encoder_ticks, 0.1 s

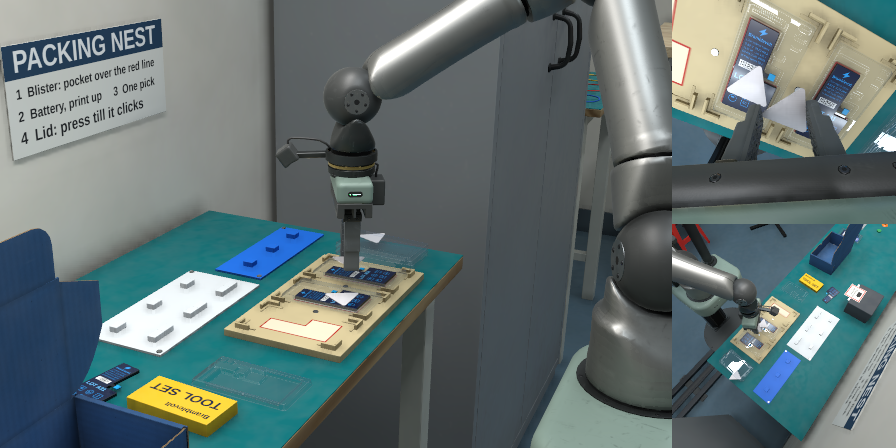R joints -116 -33 -103 120 -39 58 3, 449 -17 64, 0 1 -100, 51 -86 0, 39. Torso joints 388. Camera -36 1035 527, 41 -85 -34, -90 -44 1
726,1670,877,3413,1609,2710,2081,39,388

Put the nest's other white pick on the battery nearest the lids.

780,1657,867,3429,1587,2694,2045,35,388
